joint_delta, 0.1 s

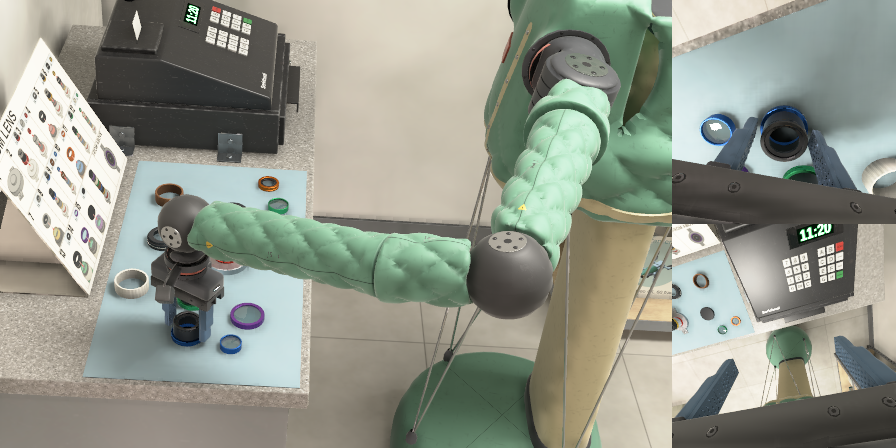R joints 125 38 -93 107 -58 99 -109, 637 -88 471, 0 0 -100, 0 -100 0, 110. L joints 98 76 -108 102 89 -79 88, 701 583 24, 0 0 -100, 88 -47 0, 58. Torso joints 724. Camera 501 1866 1214, -2 -80 -60, -100 -4 8

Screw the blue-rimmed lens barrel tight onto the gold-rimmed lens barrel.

L500499500499501500500483
